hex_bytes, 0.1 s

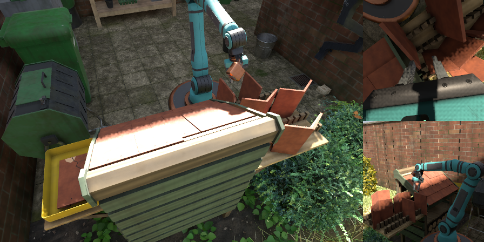R 296 697 909, 19 97 -11, 98 -19 6, 42. Base. Camera 1630, 0 75 66, 100 0 0

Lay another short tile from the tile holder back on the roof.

86C8E382E84E8457749D3800800800
